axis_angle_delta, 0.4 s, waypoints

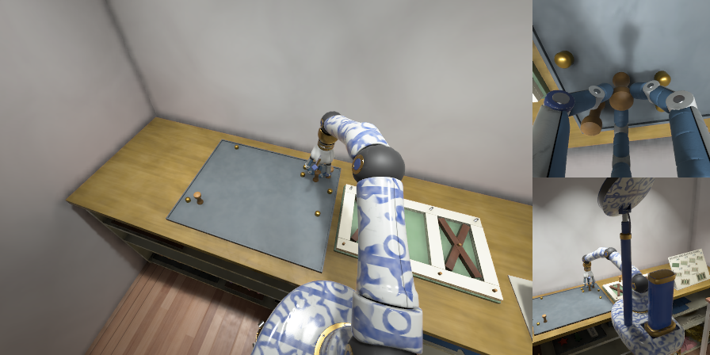R 657 171 62, 0 1 -100, 64 77 0, 23, tips 0 -19 146, 17 10 146, -17 10 146. Base. Camera 12 176 773, 60 21 -78, 33 -94 0

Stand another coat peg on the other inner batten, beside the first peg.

position: -0.1 -0.3 1.2; rotation: -0.76 -0.62 -0.21 0.5; gripper: 0.8; thumb: 0.0 1.0 -0.4; index: -1.3 -0.7 -0.6; middle: 1.3 -0.7 -0.6
base: 0.0 0.0 0.0
